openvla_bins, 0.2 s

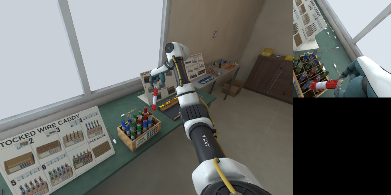R 55 -59 720, -1 83 55, -96 -17 23, 10, tips 16 29 124, 16 64 125, 7 45 63, -10 43 56, -22 42 51. Base. Head -40 32. Camera 1470, 2 -84 -55

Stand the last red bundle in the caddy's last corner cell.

132 142 129 128 127 129 0 128 128 128 128 128 128 128 128 128 128 128 128 128 128 128 128 128 128 128 128
